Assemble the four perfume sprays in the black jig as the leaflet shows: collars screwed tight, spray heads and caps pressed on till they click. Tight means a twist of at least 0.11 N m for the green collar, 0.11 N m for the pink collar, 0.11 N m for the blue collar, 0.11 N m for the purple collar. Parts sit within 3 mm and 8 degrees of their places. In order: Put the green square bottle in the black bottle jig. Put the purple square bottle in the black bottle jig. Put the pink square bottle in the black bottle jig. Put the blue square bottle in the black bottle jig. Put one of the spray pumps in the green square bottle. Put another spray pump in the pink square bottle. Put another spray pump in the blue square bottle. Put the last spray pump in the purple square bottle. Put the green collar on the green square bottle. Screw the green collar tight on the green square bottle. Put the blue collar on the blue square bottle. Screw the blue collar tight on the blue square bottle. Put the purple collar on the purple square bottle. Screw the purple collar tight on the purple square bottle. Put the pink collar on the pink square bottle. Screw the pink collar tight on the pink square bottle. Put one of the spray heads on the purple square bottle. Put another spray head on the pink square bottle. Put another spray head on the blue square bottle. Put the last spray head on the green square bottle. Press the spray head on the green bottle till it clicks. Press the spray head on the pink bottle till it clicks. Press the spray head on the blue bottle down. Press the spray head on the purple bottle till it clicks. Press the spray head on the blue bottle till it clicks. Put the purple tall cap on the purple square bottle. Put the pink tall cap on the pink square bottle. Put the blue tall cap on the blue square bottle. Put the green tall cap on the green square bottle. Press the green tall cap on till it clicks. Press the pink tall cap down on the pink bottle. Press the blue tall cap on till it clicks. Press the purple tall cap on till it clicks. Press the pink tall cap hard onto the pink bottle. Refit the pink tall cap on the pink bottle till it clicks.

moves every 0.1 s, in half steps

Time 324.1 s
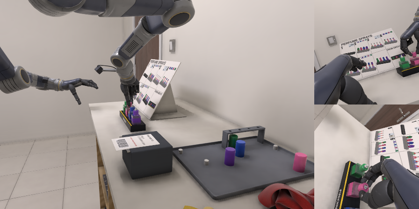C514 R468559483513599503498498600014t516533624i523562625m506562625r490543556l478541551e510472404 L408559523573566484433566468096t515512623i521394624m504394625r487393622l472396602e360531452

R498498499500520500500
R498498499500542500500
R499498502500568500500e466530543
R498500504500590500500t501516494i499491497m500493497e447530562
R498500504501602498500t501518494m500492497
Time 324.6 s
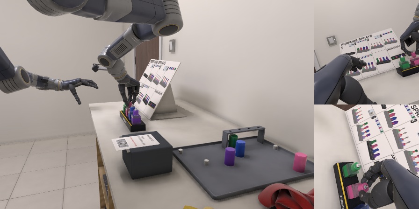C514 R467559483512599495553498585013t516533624i524562625m506562625r490543556l478541551e503478412 L408559523573566484433566468096t515512623i521394624m504394625r487393622l472396602e360530452

R499500502501604498500t501519493i498490496e428538564
R502500501498604499500i498490497m500491496
R502500501498604499500i498491497e420532553
R503500499498604499500t503519493
R503500499500602500500
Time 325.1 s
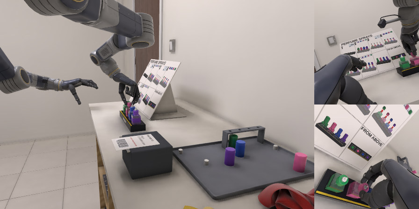C514 R467559484502599487600498504013t515533624i524561625m506562625r490543556l478541551e484488426 L408559523573566484433566468096t515512623i521394624m504394625r487393622l472396602e360531452

R504500500500600500500e419518534
R505500498499596497500
R504500497501580498500
R502500496500562500500
R504500497500538500500
